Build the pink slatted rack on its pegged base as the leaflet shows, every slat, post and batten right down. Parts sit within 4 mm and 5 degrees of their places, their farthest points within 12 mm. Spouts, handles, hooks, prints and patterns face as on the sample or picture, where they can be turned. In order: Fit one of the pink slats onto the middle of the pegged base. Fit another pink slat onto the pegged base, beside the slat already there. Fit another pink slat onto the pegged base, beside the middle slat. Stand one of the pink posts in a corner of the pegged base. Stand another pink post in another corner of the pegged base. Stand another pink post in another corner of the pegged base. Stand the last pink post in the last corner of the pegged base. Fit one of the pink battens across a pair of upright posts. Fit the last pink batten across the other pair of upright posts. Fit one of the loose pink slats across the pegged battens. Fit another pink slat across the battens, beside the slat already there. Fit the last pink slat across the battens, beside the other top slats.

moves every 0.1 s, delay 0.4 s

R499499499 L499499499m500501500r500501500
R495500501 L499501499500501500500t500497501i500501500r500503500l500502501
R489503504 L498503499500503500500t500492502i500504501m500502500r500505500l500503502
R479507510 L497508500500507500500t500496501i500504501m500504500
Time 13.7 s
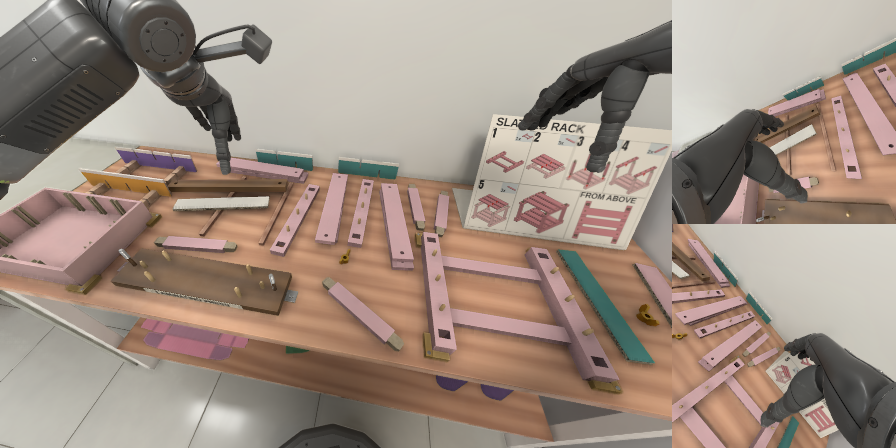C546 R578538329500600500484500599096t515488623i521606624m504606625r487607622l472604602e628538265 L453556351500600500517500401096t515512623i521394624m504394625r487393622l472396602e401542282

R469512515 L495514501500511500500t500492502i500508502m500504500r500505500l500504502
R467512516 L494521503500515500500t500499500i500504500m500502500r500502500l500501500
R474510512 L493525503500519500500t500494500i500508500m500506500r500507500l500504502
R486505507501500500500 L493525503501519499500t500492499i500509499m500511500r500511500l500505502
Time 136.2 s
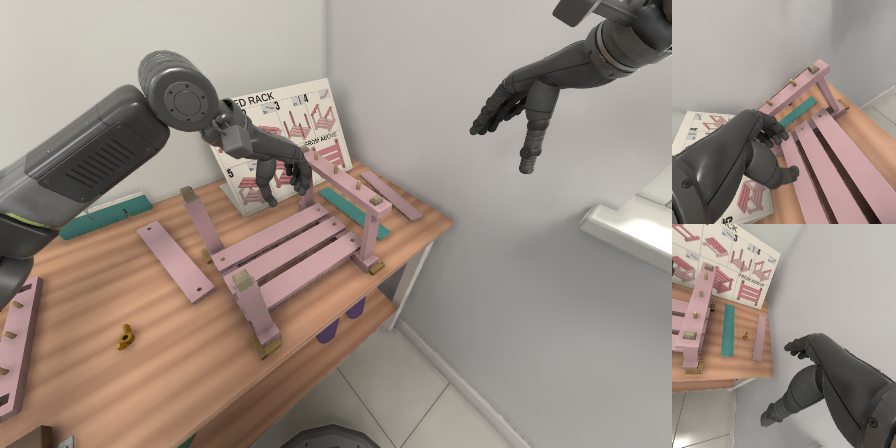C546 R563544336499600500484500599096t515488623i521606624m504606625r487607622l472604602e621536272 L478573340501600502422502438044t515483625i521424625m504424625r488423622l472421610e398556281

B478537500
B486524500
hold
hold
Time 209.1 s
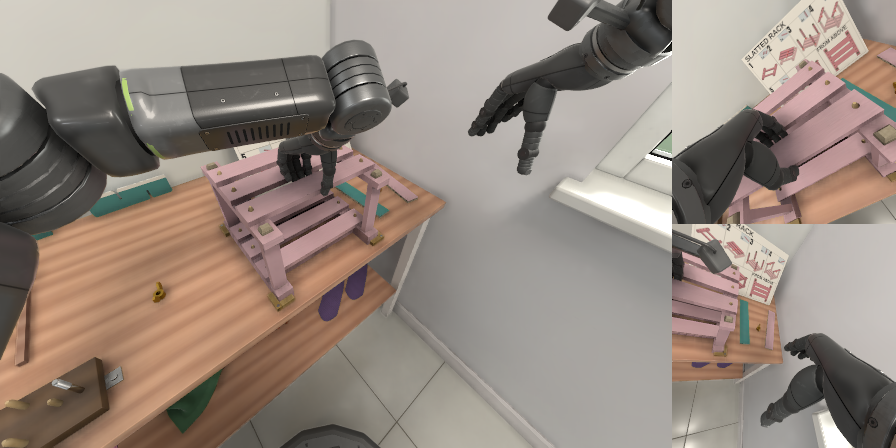C545 R563544338500600500484500599096t515488623i521606624m504606625r487607622l472604602e622536276 L491570348499600504562504422044t516482624i521423625m505423624r488423622l473427609e436525291

L499512499498500499500
L499505499499500499500t501479495i500513498m500507499r500503500
L499502499500500499500t500493499i500504500m500502500r500501500
L500500498t500501500i500499500m500499500r500499500l500499500
L500500497t500501500i500499500m500498499l500498500
L501500497500500500500t500501500i500498500m500498499r500498500l500497500
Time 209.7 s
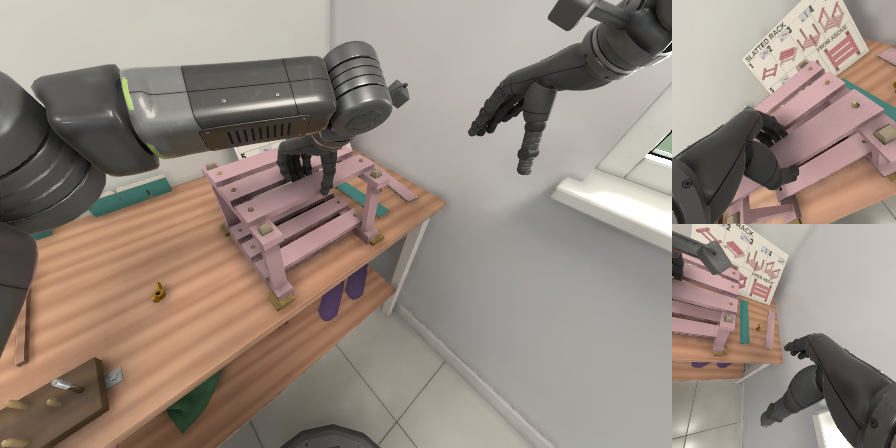C545 R563544337500600500484500599096t515488623i521606624m504606625r487607622l472604602e622536275 L491569347498600504562504422044t516482624i521423625m505423625r488423622l473427609e436525291

L500499497t500502500i500498500m500497500r500498500l500497500
L500498497t500506500i500496500m500495500r500495500l500494500
L499496498m500494501l500492500
L498493498m499494501l501494500
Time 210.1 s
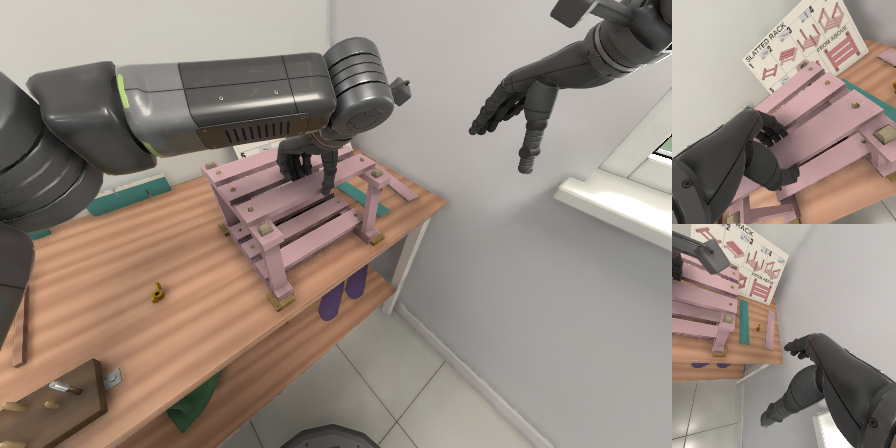C545 R563544337500600500484500599096t515488623i521606624m504606625r487607622l472604602e623536274 L492569346499600505562504422048t516484624i521420626m505421624r488421622l473426609e436525290

L494489497i499500500r500499500l500496500
L489485495t499500500m499500500r500501500l500497500
L480482490i500501500m500503500
L470479486t500503501i500497500m501500500r500497500l500496500e472483487
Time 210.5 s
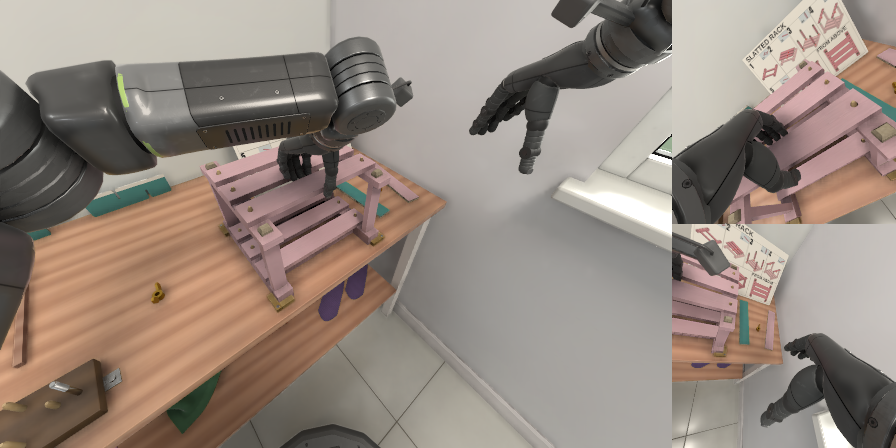C545 R563544337500600500484500599096t515488623i521606624m504606625r487607622l472604602e623536274 L492568346499600505562504421059t516489624i521416626m504414625r488416622l473417609e436524290

L459480481t500509501i500491500m500494500r500491500l500495500e462479481
L451481478t500508500i500492500m500493500l500496500e456477475
L448483477l500497499e453482472
L449484477l500497499e455490473
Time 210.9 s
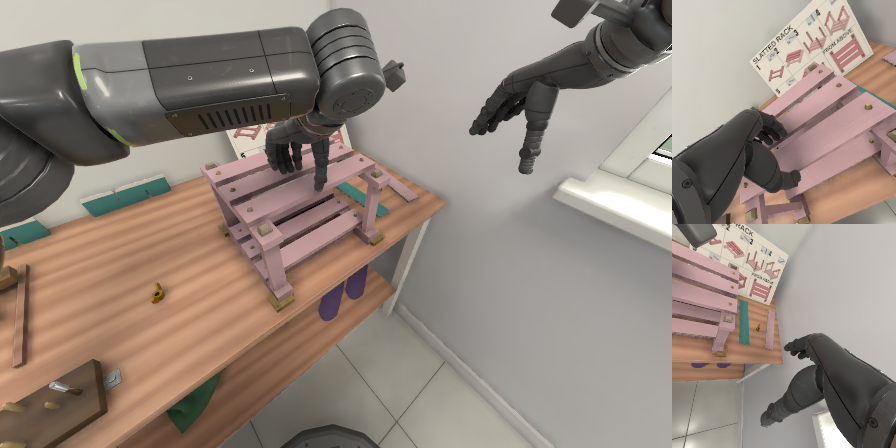C545 R563544337500600500484500599096t515488623i521606624m504606625r487607622l472604602e622536274 L485562343499600505562504421059t515490624i521416626m504415625r488416622l473414609e428520287

L456488480l500497499e462497477
L465489484
L476492489
L485496492
